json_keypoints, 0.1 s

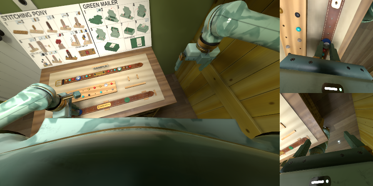R 409 -240 1028, -1 0 -100, 0 -100 0, 110. L 222 346 895, -1 0 -100, -96 -28 1, 21. Base. Camera 109 0 1399, 40 0 -92, 0 -100 0
{"right": {"points": [410.0, -240.5, 1148.0, 408.7, -175.2, 1028.1, 408.6, -305.2, 1027.8]}, "left": {"points": [223.3, 345.5, 1015.5, 202.4, 340.2, 895.7, 241.7, 351.6, 895.3]}, "base": [0.0, 0.0, 0.000]}

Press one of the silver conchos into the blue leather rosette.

{"right": {"points": [409.9, -240.4, 1148.0, 408.7, -175.1, 1028.2, 408.5, -305.1, 1027.9]}, "left": {"points": [222.5, 344.2, 1006.2, 211.7, 341.9, 886.3, 230.9, 347.5, 886.1]}, "base": [0.0, 0.1, 0.000]}
